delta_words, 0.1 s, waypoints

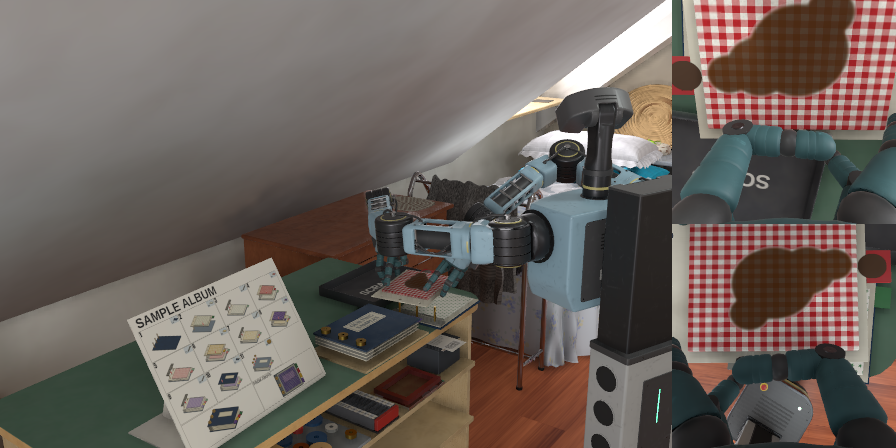R 270 757 1906, -39 89 24, 51 0 86, 55, tips 18 -92 115, 19 -21 85, -19 38 131, -19 -38 130. L 149 761 1980, 21 97 -12, -51 0 -86, 55, tips 18 92 115, 19 21 85, -19 -38 131, -19 38 131. Base. Camera 850, -1 29 96, 100 3 0

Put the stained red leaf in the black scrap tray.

R left 34 near 10 ccw 3 tipleft 1 open 1t500500500i500500500m500500500r500500501 L left 33 near 22 ccw 3 open 1t500500500i500500500m500500500r500500500 B500499500
